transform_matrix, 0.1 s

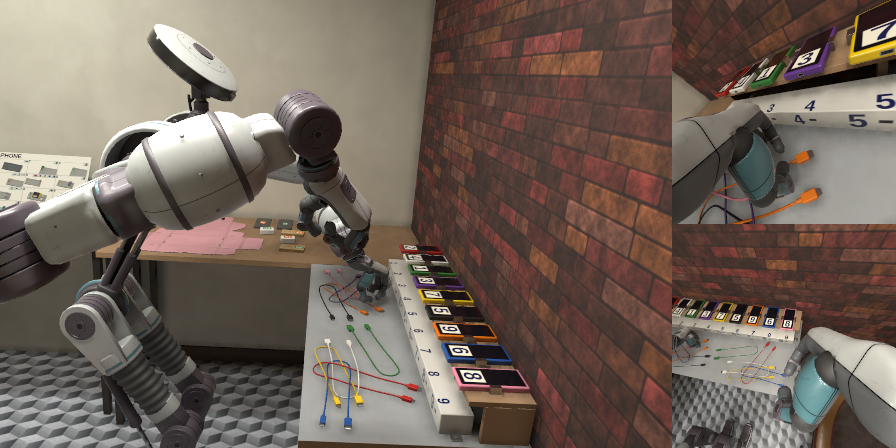R 452 -488 417, -34 49 -80, 90 -7 -42, 9, tips 24 37 133, 26 79 135, 8 54 93. L 634 133 22, 3 2 -100, -74 -67 -3, 6, tips 24 -39 133, 27 -77 135, 9 -54 93. Base. Camera 435 -1366 707, 4 96 -28, 100 -2 6
right matrix: 0.266 0.903 -0.337 0.452 0.866 -0.070 0.495 -0.488 0.423 -0.423 -0.801 0.417; gripper: 0.009; thumb: 0.024 0.037 0.133; index: 0.026 0.079 0.135; middle: 0.008 0.054 0.093
left matrix: 0.674 -0.738 0.030 0.634 -0.739 -0.674 0.017 0.133 0.008 -0.034 -0.999 0.022; gripper: 0.006; thumb: 0.024 -0.039 0.133; index: 0.027 -0.077 0.135; middle: 0.009 -0.054 0.093
base: 0.000 0.000 0.000

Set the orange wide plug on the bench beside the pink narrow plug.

right matrix: 0.266 0.903 -0.337 0.452 0.866 -0.070 0.495 -0.488 0.424 -0.423 -0.801 0.417; index: 0.026 0.080 0.135
left matrix: 0.684 -0.728 0.030 0.635 -0.729 -0.684 0.017 0.129 0.008 -0.034 -0.999 0.017; index: 0.026 -0.077 0.135
